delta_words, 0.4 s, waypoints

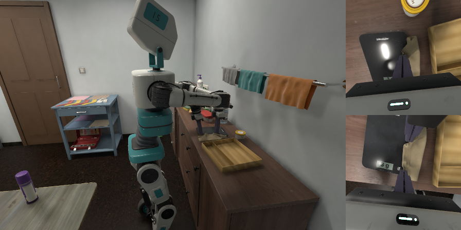R 196 544 1083, 22 98 2, 13 0 -99, 2. L 316 542 1095, 0 100 1, 13 1 -99, 2. Base. Camera 588, -1 35 94, 100 2 0

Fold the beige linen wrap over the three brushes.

R right 4 down 9 near 6 tipright 1 close 1 L left 5 down 12 near 7 open 2 B500500500
